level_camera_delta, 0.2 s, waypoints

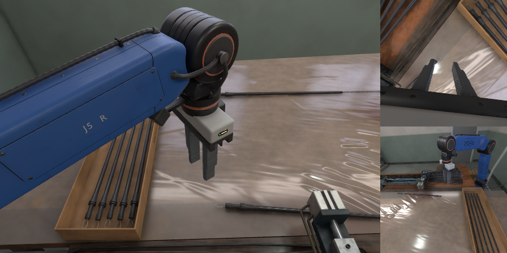R 2 428 334, 0 100 0, -54 0 84, 44. Camera 634, -4 68 73, 100 5 0

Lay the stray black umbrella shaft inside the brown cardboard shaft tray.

R532522503499518499500
